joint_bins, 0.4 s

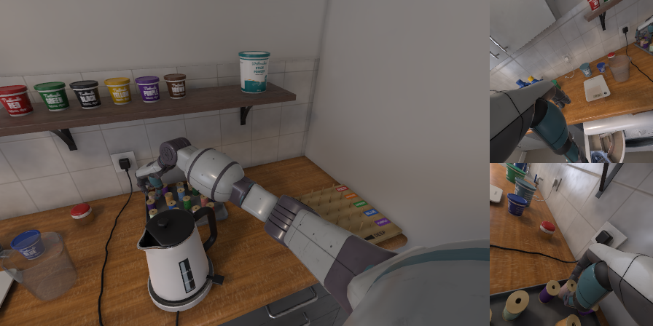R joints 61 28 -35 69 54 -61 -14, 899 -223 54, 9 4 -99, 86 50 10, 12, tips 22 36 153, 23 82 155, 9 55 93. L joints 9 66 34 134 72 -98 29, 447 455 326, 0 0 -100, -100 0 0, 119, tips 21 14 152, 30 -130 154, 6 -130 154. Torso joints 553. Base. Head -39 32. Camera 119 -57 631, 66 -54 -52, -64 -77 0

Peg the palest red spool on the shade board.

133 130 130 135 129 118 133 0 129 134 126 128 122 126 128 128 125 128 128 128 128 128 128 128 255 128 128 128 128 128 128 128 128 128 128 128 128 128 128 128
